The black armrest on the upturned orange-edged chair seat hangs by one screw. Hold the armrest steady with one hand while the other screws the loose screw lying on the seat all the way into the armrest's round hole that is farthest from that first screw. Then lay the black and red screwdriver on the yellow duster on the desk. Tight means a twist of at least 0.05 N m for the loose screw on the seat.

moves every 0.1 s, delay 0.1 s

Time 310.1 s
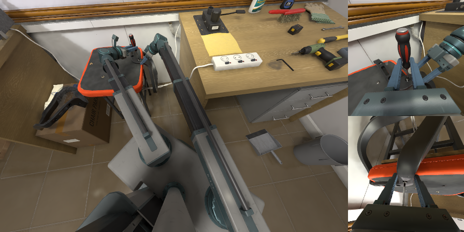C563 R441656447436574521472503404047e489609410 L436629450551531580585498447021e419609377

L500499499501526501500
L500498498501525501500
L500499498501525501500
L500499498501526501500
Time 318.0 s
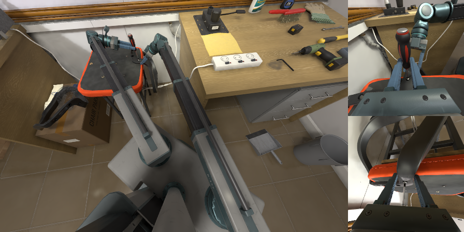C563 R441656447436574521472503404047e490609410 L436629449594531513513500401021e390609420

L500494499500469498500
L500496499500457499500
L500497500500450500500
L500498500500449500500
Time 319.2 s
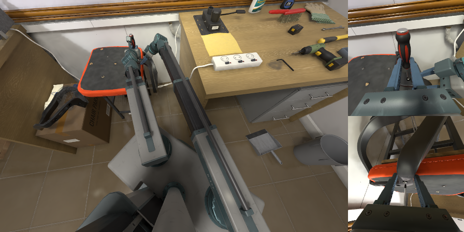C563 R441656447436574521472503404047e490609410 L435628449486530594599500515021e450609366

L500499500500495500500
hold
hold
L501499499
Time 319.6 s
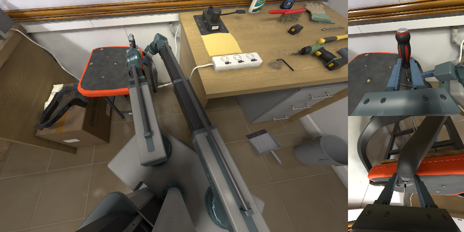C563 R441656447436574521472503404047e490609410 L435629450480530593598500521021e454609367

L502499500500500500500
L501499501
L500500500500500500500
L500500500499501500500
L501500500499503500500
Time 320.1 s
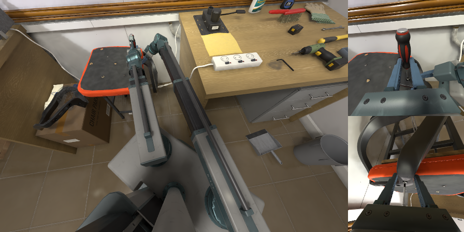C563 R441656447436574521472503404047e490609410 L435629450480531593598500521021e455609368

L501500500499506499500
L501500499500509499500
L501499499500507500500
hold
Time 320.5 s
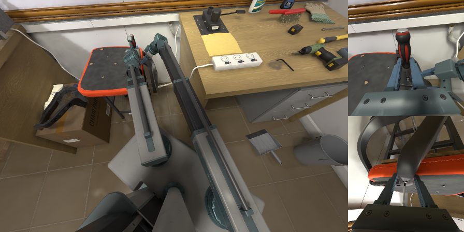C563 R441656447436574521472503404047e490609410 L435630450488532594599499513021e451609368

hold
hold
L500499499500504499500
L500500499500510499500
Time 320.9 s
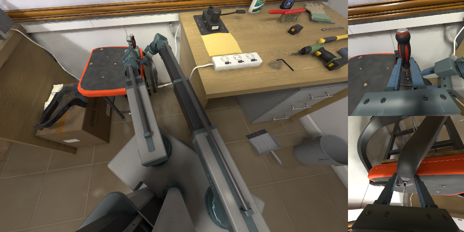C563 R441656447436574521472503404047e489609410 L435630450492532594600500509021e449609367

L500500499499516500500
L501500499500522500500
L502500500500527501500
L502499500500530501500
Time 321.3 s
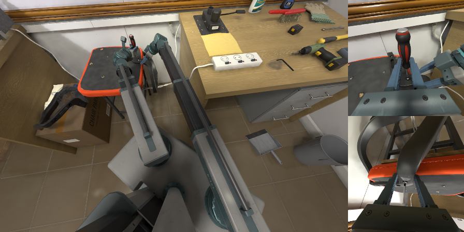C563 R441656447436574521472503404047e489609410 L435630450516532593599499484021e439609368

R501498502 L502499500500530501500
L502499499500531500500
L502499499500531500500
L501498499501531500500
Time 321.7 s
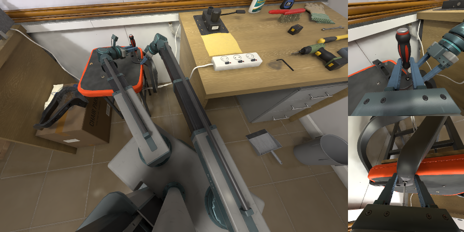C563 R441656447436574521472503404047e489609410 L436630450555532577582499442021e418609378

L501498499501531501500
L501498499501530500500
L501498499501530500500
L501498498501530500500
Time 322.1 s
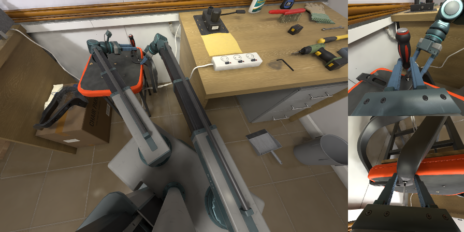C563 R441656447436574521472503404047e490609410 L436630450583532545548499412021e400609397

L500498499501527500500
L500498499501522500500
L500498499501512500500
L500497499
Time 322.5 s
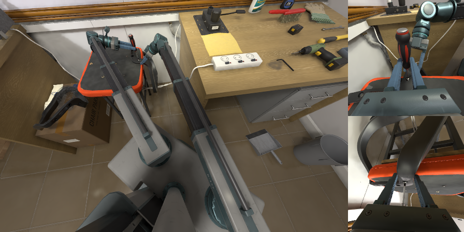C563 R441656447436574521472503404047e490609410 L436630449594532512513500401021e391609418

L499494499501499498500
L497491500501496497500
L498493500501483498500
L500495499500469499500
